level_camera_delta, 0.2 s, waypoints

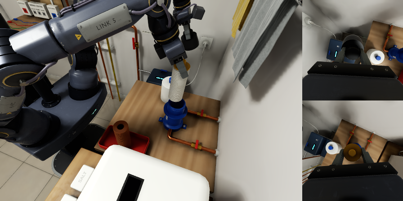R 101 301 405, 44 89 8, 18 0 -98, 53. L 178 327 708, 37 93 4, -16 10 -98, 43. Camera 615, 1 75 66, 100 -2 0

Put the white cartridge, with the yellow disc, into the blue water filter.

R508510493500501499487 L500500500500500500487
